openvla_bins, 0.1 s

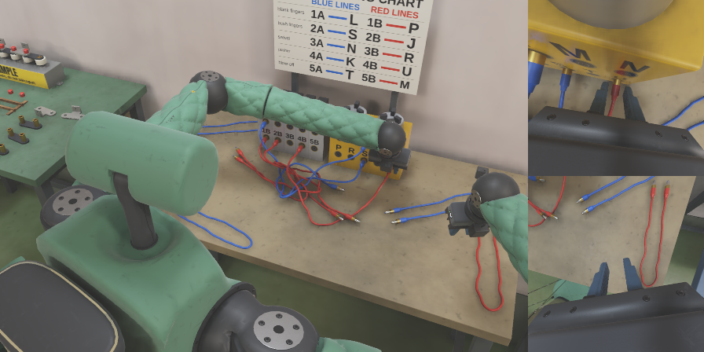R 457 124 1221, 2 42 91, 100 -4 0, 27. L 379 -23 1584, 22 37 90, 92 24 -32, 27. Base. Camera 1076, -3 -76 -65

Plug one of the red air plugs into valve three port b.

128 128 129 128 128 128 62 126 125 120 128 129 128 63 128 128 128
